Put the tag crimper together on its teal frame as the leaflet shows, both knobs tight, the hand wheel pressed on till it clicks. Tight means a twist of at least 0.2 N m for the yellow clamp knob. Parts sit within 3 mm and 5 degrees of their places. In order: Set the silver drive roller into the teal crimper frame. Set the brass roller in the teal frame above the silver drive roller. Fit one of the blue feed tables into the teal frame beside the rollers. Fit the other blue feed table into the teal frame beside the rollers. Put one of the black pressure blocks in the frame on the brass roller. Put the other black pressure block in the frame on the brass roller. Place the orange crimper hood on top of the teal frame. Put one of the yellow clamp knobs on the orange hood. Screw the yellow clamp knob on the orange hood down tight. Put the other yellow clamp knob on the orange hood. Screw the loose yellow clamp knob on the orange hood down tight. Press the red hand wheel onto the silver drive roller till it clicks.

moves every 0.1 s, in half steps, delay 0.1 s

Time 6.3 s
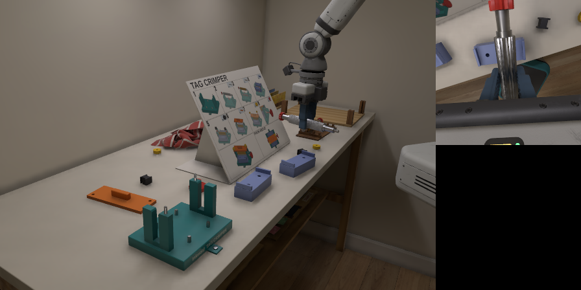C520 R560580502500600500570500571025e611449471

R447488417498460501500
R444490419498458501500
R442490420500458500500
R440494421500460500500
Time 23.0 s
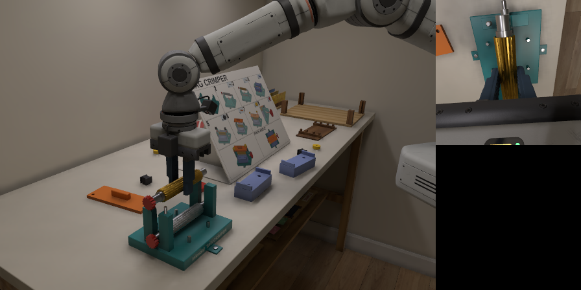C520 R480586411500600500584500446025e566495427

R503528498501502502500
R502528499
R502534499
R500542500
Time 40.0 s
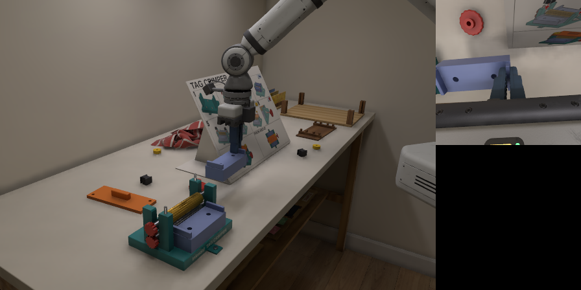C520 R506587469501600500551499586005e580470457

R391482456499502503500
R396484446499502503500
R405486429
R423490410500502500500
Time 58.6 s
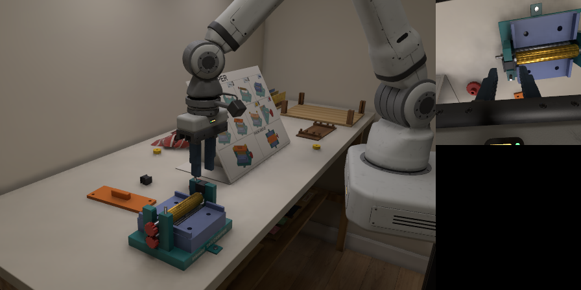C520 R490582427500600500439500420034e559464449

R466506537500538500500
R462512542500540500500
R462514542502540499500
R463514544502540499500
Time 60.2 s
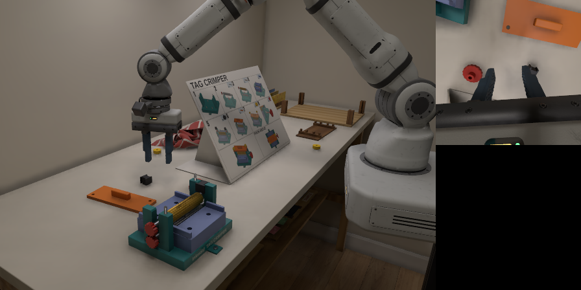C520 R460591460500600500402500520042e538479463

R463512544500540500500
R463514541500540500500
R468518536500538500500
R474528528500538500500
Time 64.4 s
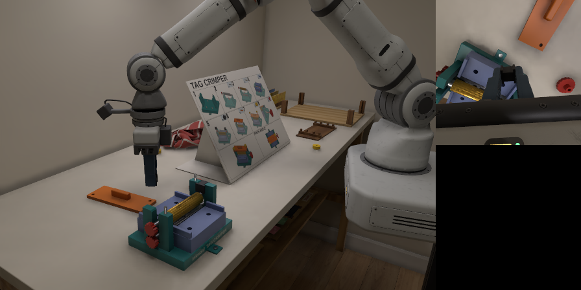C520 R463588425501600500497500600021e539481447

R521474427500540500500
R522474428500542500500
R522476428500542500500
R522478428500540500500
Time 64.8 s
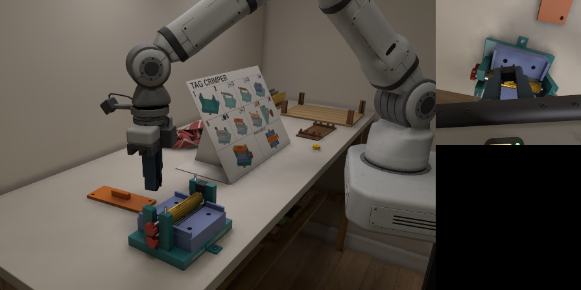C520 R467583410500600500526500597021e543479440

R520478429499538498500
R517484436499536498500
R512506459500526500500
R505528484498514501500
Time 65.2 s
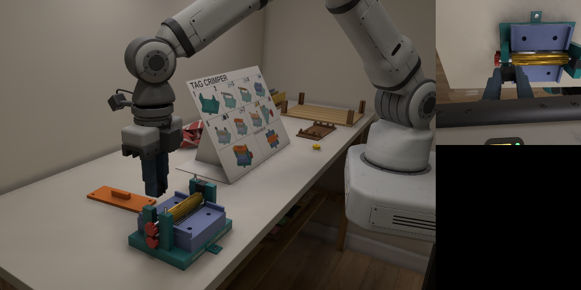C520 R471580397501600500550499587021e545479434

R501528497498506501500
hold
hold
hold
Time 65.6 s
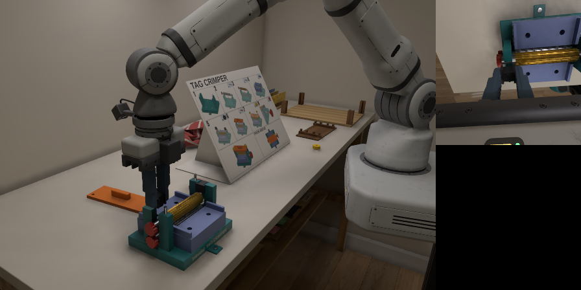C520 R471584396500600500554500584021e544480433

hold
R501510502
R501518502
R499528503
R498530501
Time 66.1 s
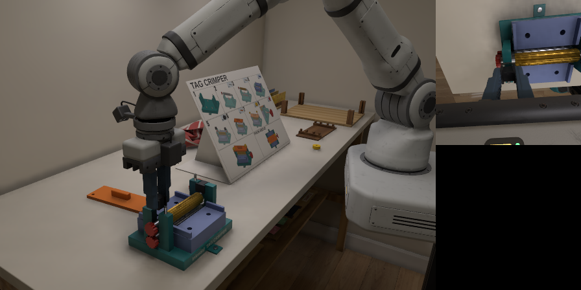C520 R471586396500600500553500585021e544481433

R500530500
R502528499
R502516499
hold
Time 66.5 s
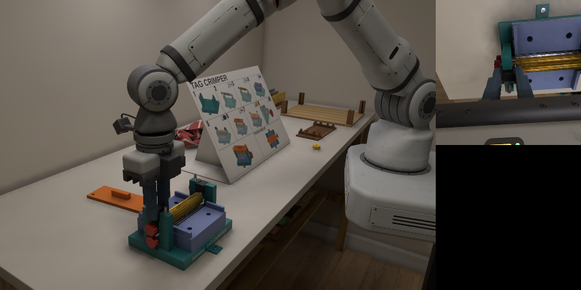C520 R471592396500600500553500584021e542483432

hold
R502500499502500499513
hold
hold
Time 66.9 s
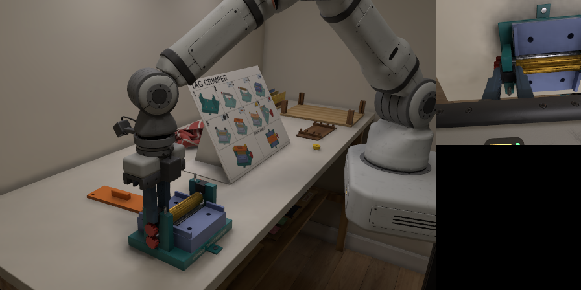C520 R471592396500600500553500585024e542484432

hold
R499496503
R495476507500504500500
R491456517500512500500
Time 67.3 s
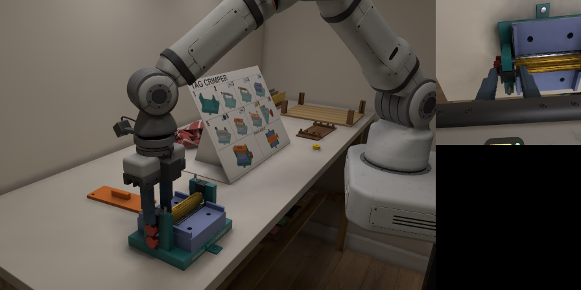C520 R471592396500600501554499584034e542484431

R483460530498524501500
R475482541500534500500
R468502550500538500500
R468510550500538500500
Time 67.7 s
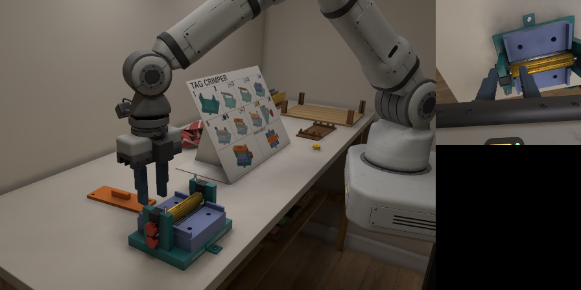C520 R467586403500600500568500573034e542482435

R471512551500540500500
R470512549500540500500
R468512550500540500500
R470512549500538500538
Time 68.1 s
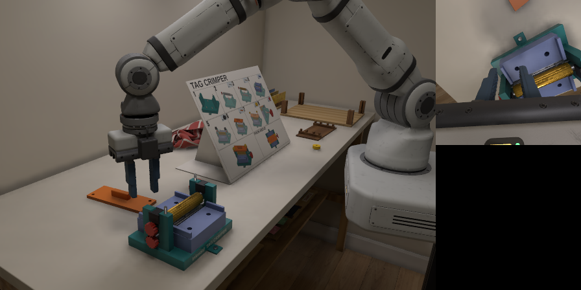C520 R461588413500600500585500552034e538484440

R470512549500538500500
R471514551500538500500
R469514552500540500500
R469512552500540500500
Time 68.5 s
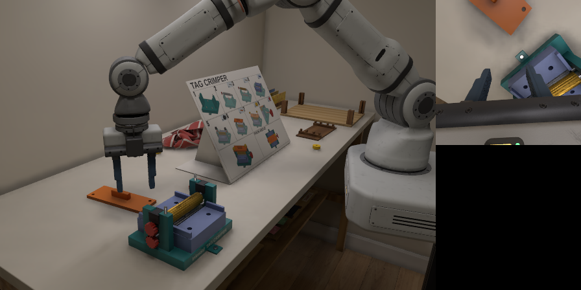C520 R455591423500600500596500527059e534487444

R470512549501538502500
R470512549501538502500
R470512549500538500500
R468512550500540500500
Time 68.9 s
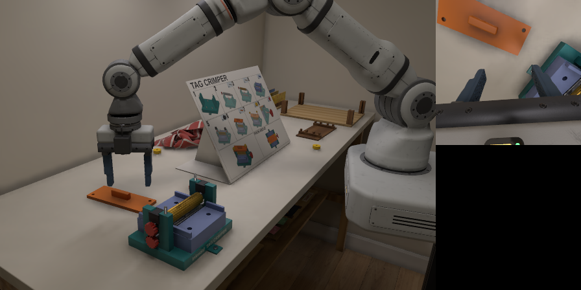C520 R449593433500600500600500500072e530491449

R470514549502540499500
R470512549502538499500
R470514549500538500500
R473516545500536500500
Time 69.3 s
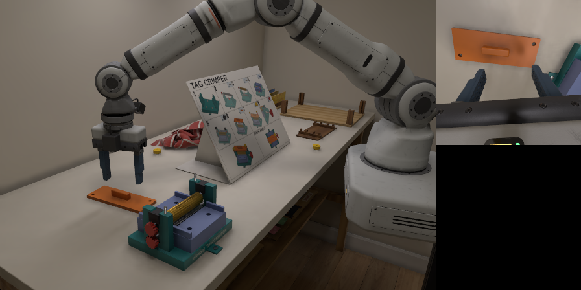C520 R442596443501600500596499473072e526496454

R483526528500528500500
R492534511501516502500
R498528501
hold
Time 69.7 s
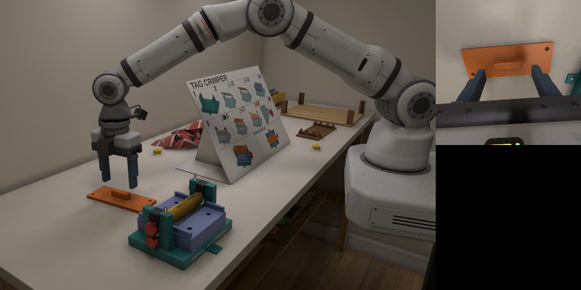C520 R439602448500600500590500456072e522501457

hold
hold
hold
R501516502
R501532502
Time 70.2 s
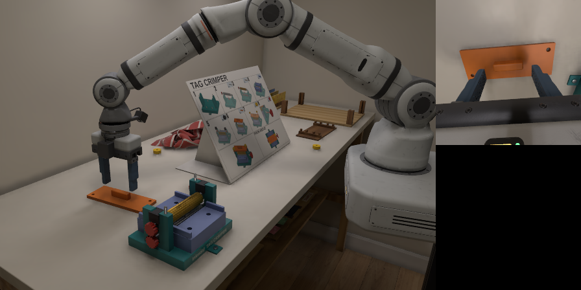C520 R439603448500600500590500457072e522502457

R501540502
R500532500
R501518502
hold
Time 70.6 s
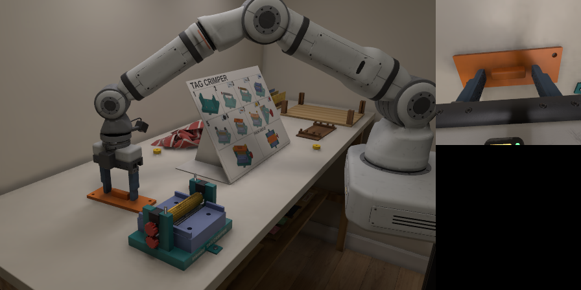C520 R439610448500600500590500457072e521505457

R500500500
R502500499500500500460
R500500500500500500460
R500500500500500500460
R500498500500500500460
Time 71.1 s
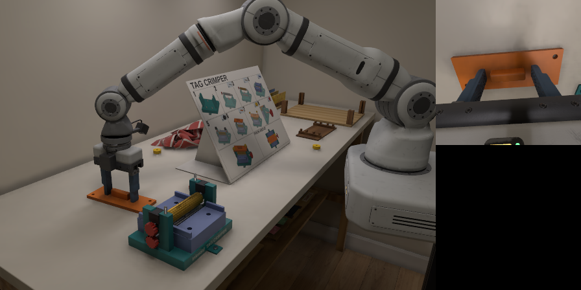C520 R439610448500600500590500457066e520506457

R500498500500500500460
R500498500500500500490
R500498500500500500490
R500500500500500500490
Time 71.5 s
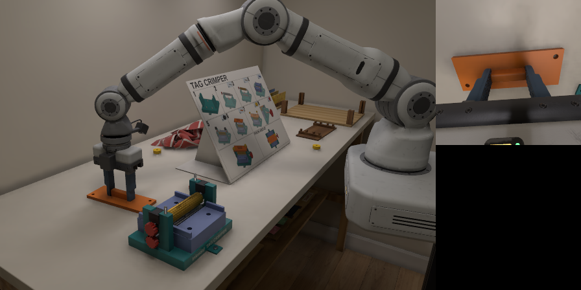C520 R439610448500600500590500457051e520506457

hold
hold
R502498499
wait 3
R500470500
R500442500500498500500
R500416500498492501500
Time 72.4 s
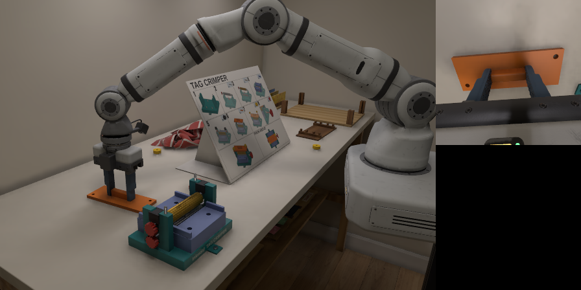C520 R439609448500600500590500457051e521505457

R500414500500486500500
R500420500500476500500
R503432498500466500500
R511446491499462498500
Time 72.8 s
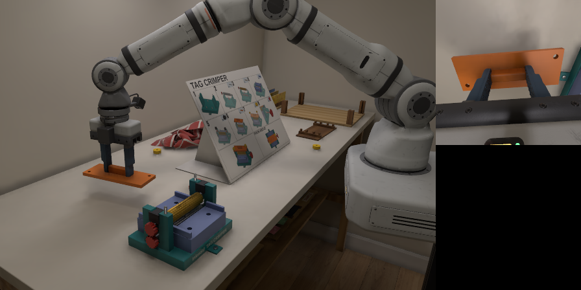C520 R439592448500600500594500466051e525497457

R519456485499462498500
R529468474500462500500
R536476466500460500500
R542484460500460500500
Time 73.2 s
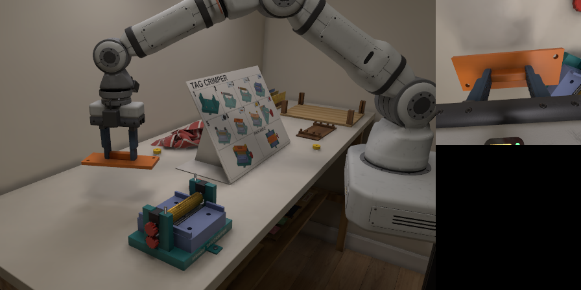C520 R442583445500600500600500492051e529491456

R546488459500462500500
R547488458500462500500
R547488458500462500500
R547488458500460500500
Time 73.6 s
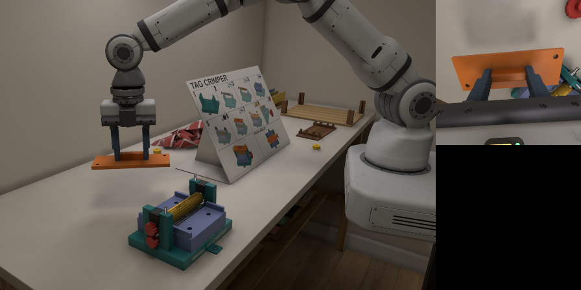C520 R451580437500600500598500519051e535484452

R546488459500460500500
R547488458499460498500
R547488458499462498500
R547488458500462500500
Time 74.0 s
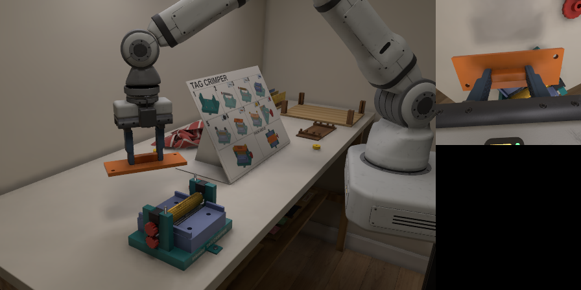C520 R461578429500600500589500546051e542478449

R547488458500462500500
R547488458500462500500
R546490459500462500500
R545490461500462500500
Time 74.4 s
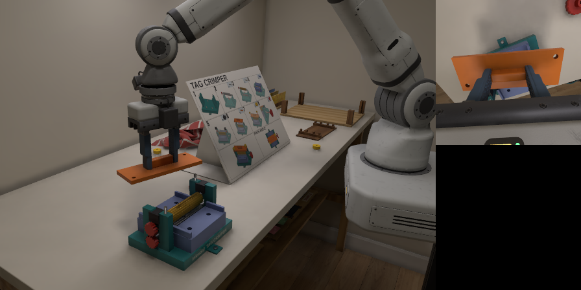C520 R470576420500600500573500568051e548473445

R541494463499464498500
R526512476499474498500
R510530490500486500500
R500526500500494500500
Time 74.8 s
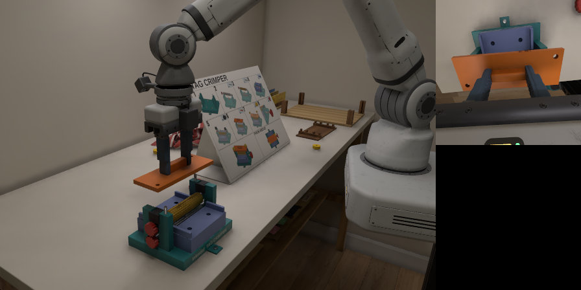C520 R478576413501600500555500583051e553470443

hold
R500500500
hold
R500500500
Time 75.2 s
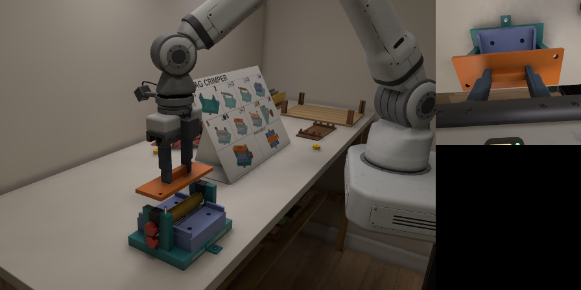C520 R478579413501600500553500585051e551471442

R503502498
R510506494
R514512492501502502500
R512516493
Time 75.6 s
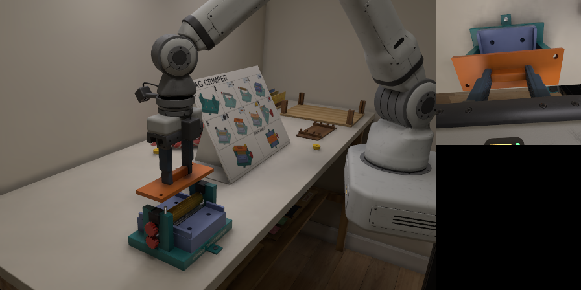C520 R479580412501600500553500585051e552471442

R507518496
R503520498
R502518499
R500518500
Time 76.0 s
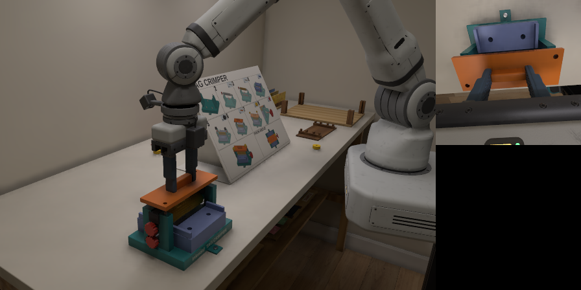C520 R480583411500600500554500584051e551471441

R500514500
R500508500
hold
hold
